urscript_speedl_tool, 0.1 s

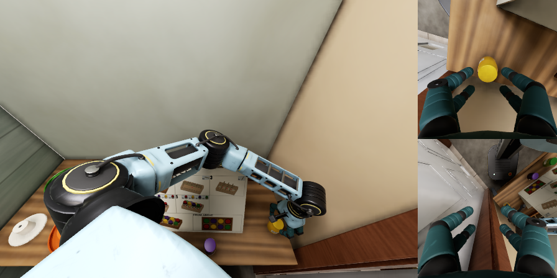R 310 209 -68, 0 100 0, -77 0 64, 45, tips 19 -31 131, 19 30 131, -19 30 131, -19 -30 131. L 278 605 155, 0 100 0, -28 0 96, 45, tips 19 31 131, 19 -31 131, -19 -31 131, -19 31 131. Base. Head 40 45. Camera 706, 0 71 71, 100 0 0

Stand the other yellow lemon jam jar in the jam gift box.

speedl(in_tool([0.000, 0.000, 0.000, 0.00, 0.00, 0.00]), a=5) # right
rq_move(152) # right
set_thumb([0.000, 0.000, 0.000]) # right
set_index([0.000, 0.000, 0.000]) # right
set_middle([0.000, 0.000, 0.000]) # right
set_ring([0.000, 0.000, 0.000]) # right
speedl(in_tool([-0.001, 0.002, 0.063, 0.00, 0.00, -0.04]), a=5) # left
rq_move(170) # left
set_thumb([0.000, -0.021, 0.000]) # left
set_index([0.000, 0.027, 0.000]) # left
set_middle([0.000, 0.027, 0.000]) # left
set_ring([0.000, -0.027, 0.000]) # left
set_base([0.000, 0.000, 0.00])
set_head([0.00, 0.00])
